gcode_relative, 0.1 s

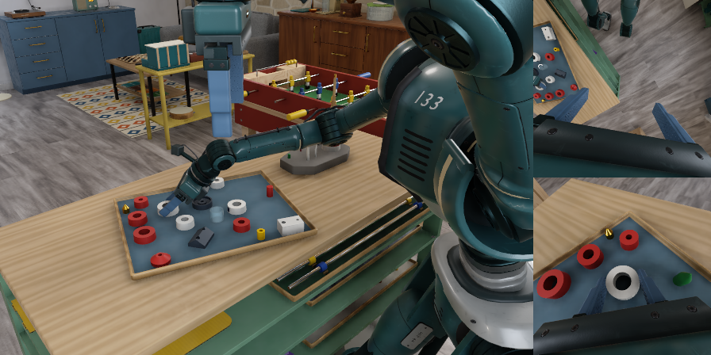R 628 -329 25, 70 -3 -71, -2 -100 2, 52. L 383 163 452, 0 0 -100, 0 100 0, 110. Base. Camera 308 679 622, 6 -89 -45, -100 -6 -1

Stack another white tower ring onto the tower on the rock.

T1 G91 G1 X0.0 Y0.0 Z7.5 A0.0 B0.0 C0.0 S42.4
